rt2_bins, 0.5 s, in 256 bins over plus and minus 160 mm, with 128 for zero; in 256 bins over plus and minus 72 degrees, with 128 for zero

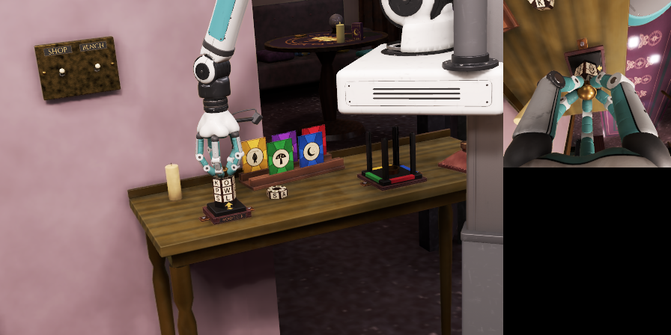R 569 -92 123, 0 0 -100, 36 93 0, 29, tips 0 -23 146, 21 -7 147, 13 18 147, -13 18 147, -22 -7 147. Base. Camera -208 1381 632, 41 -86 -29, -91 -40 -9

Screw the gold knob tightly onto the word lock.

0 128 128 128 129 128 29 240 128 144 119 109 134 114 116 112 114 140 112 114 148 135 114 128 128 128
